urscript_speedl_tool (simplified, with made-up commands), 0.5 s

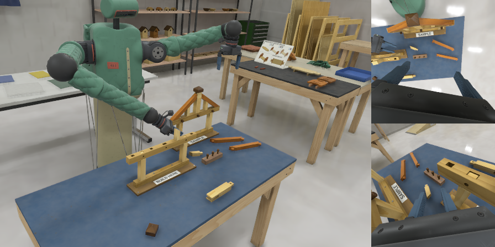R 33 753 1392, 83 55 8, 11 -3 -99, 38. L 270 398 1577, 0 100 0, 92 0 40, 110. Base. Camera 1651, 3 44 90, 100 -8 0

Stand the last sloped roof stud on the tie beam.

right: speedl(in_tool([-0.068, -0.057, 0.180, 0.22, -0.04, -0.10]), a=5)
right: rq_move(168)
left: speedl(in_tool([-0.001, 0.001, 0.001, 0.00, 0.00, 0.00]), a=5)
left: rq_move(0)
set_base([0.000, 0.000, 0.000])
